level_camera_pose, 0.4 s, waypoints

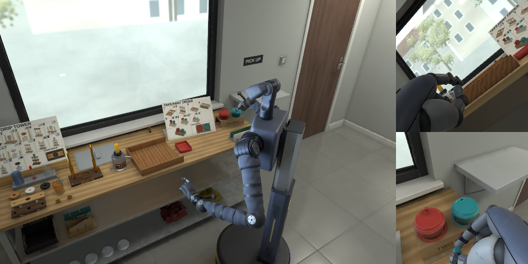R 319 1011 2037, -54 81 22, 37 0 93, 0, tips 17 35 125, 17 57 126, 7 44 65, -10 42 58, -22 41 53. L -73 1178 1288, -44 66 61, 33 75 -57, 0, tips 33 -78 94, 28 -110 121, 6 -40 64, -10 -37 59, -22 -38 54. Base. Camera 2041, 0 51 86, 100 -1 0
R580753759446581522537500593000t500500500i500500500m500500500r500500500l500500500 L482795572456566561533575443000t500500500i500500500m500500500r500500500l500500500 B500500500

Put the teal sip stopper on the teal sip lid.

R582757780445581521535500594000t499508498i500491497m500500501l501500500 Lt500501501
